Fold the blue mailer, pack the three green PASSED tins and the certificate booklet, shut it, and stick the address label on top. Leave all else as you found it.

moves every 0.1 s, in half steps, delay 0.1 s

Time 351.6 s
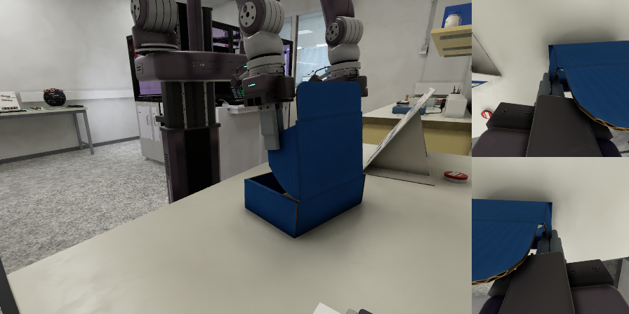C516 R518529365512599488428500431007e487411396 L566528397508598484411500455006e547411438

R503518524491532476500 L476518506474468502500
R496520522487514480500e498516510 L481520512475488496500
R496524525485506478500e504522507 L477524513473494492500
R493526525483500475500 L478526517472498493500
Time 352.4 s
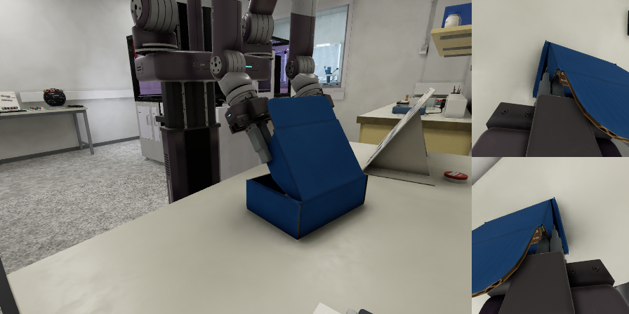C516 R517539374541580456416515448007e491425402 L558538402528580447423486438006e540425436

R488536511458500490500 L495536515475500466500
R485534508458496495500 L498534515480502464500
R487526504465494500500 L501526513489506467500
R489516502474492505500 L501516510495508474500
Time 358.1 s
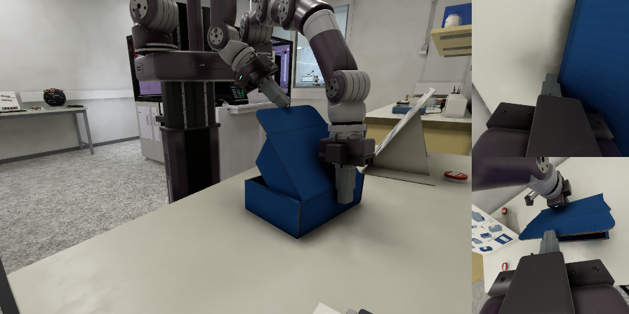C516 R529512399564571469432534435000e487402420 L557558366504599486442513580000e541454422

R492544512 L500502503
R497550506 L497506503
R501568501504500504500 L497516503
R503586500505500509500 L497524503
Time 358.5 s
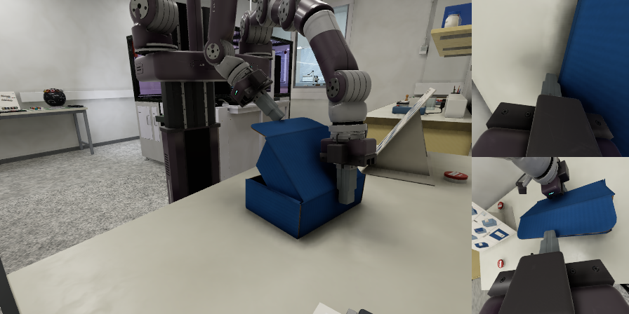C516 R527521403564571471432534435000e491409419 L557558365504599486441514580000e541454422

R506588495506500513500 L498530504
R509582489506502516500 L500532503
R514564482506502519500 L500528503
R514546482507500523500 L500524503
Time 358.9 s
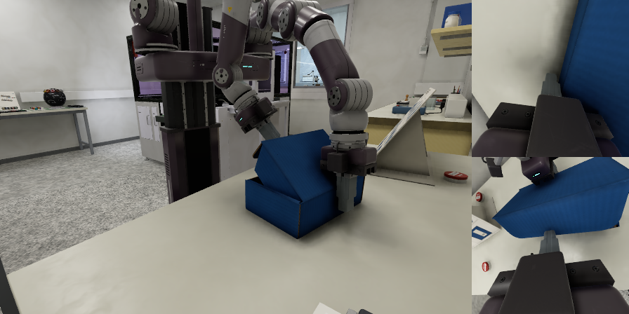C516 R528540401556579475428530437000e498424415 L557563365503599488442512580000e541460423

R506532492513500529500 L500520500493500498500
R498524504517500533500 L501518499489500497500
R497514508516500532500 L503516497486500497500
R498504504513500526500 L503514497487500498500
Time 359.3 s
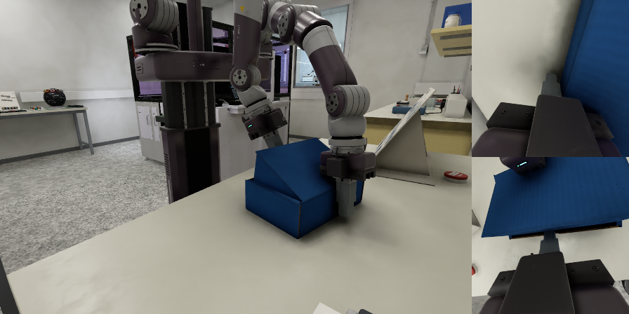C516 R528547401534593484422518440000e502425413 L557565364505599484442516580000e541462423

R500500503509500519500 L501514499490502498500
R500500503506500513500 L501516499492502497500
R498498504504500510500 L503516500492500497500
R500496503503500506500 L503518500490500498500
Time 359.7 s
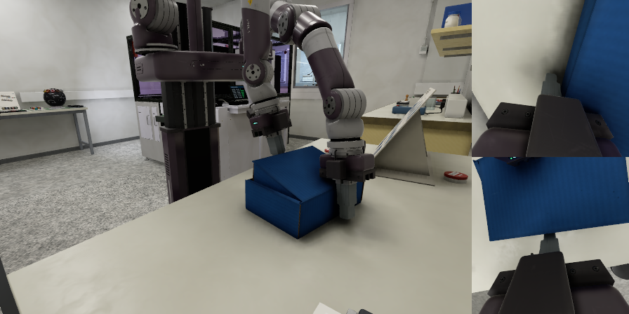C516 R528548402523597489420512441000e503423413 L558566364506598480442520579000e541462423

R501498501
L501512501
R503498500
hold
hold
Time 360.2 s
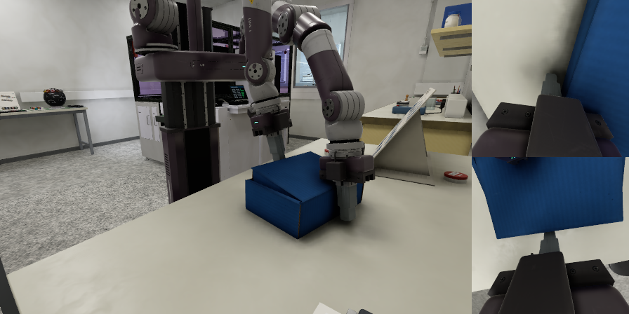C516 R527548402522597490420512441000e503423413 L558567363507597478441521578000e541462423

hold
R487468498502498509500
R476438492505496517500
R486438475508496520500
R502454458509498522500
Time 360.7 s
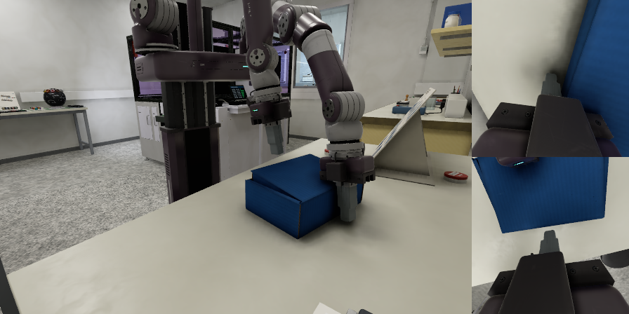C516 R525540400515599493421507439000e500417413 L558567363507597478441522578000e541462423

R514490450509500519500
R517526457509500516500
R512538475505500512500
R505534493503500506500 L501508501497502500500
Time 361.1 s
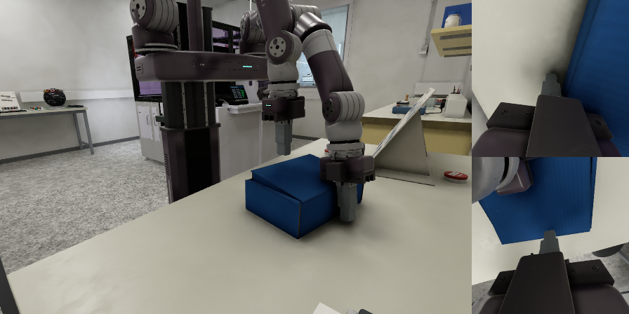C516 R528540391502600500421501439000e501418407 L558567363507597478441522578000e541462423

R499530501 L506502492504502502500
R499528501 L514490482510502505500
R500526503 L515462478508502503500
R498522504 L511432485507500502500
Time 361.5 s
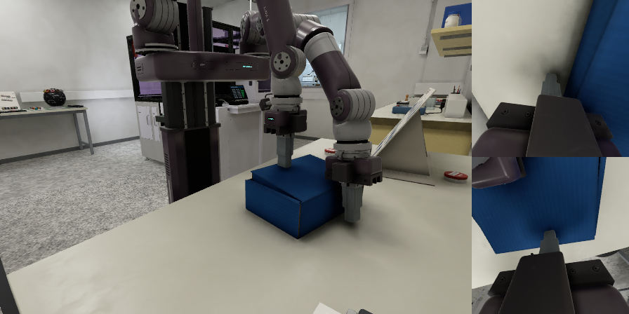C516 R528548390500600501421500439000e504426405 L560564361504599485442515580000e541466424

R498516504 L502414496
R497514503 L495408507
R497514503 L492412512
R497512503 L494428511
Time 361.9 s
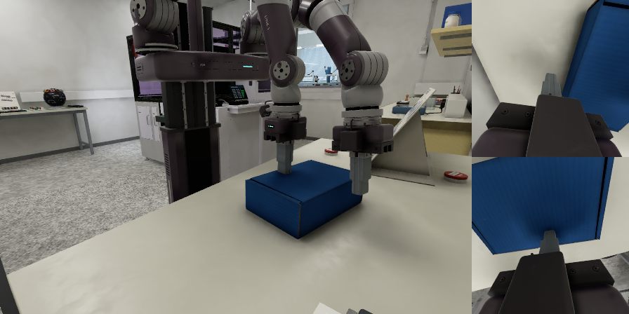C516 R528551391500600500421500439000e504428404 L561548360504599486442514580000e542452422

L495458507
R499502501 L497484503
hold
hold
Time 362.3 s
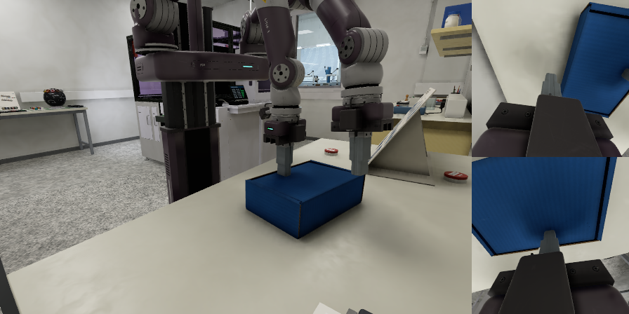C516 R528552391500600500421500439000e504430404 L560541361504599486442514580000e542441422

L500498503
hold
L498496504
hold
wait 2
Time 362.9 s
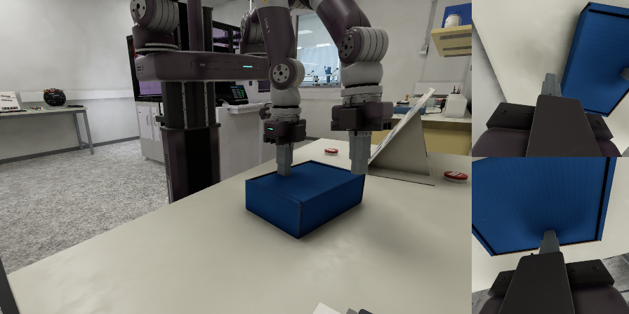C516 R528552391501600500421501439000e504430404 L560540362504599486441513580000e542441422

R489460483496492496510
R478426458492480491509
R465442426482466486500
R452478403474456483504
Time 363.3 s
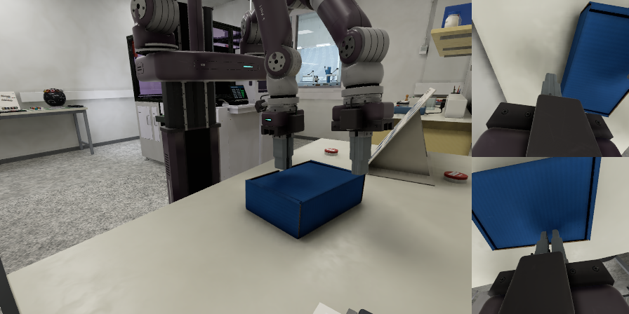C516 R526544386504600498425501434010e500422403 L560540361504599486441513580000e542441422

R452494403471456486500
R460496412471462492500
R464496416469464493506
R457496409462462497500
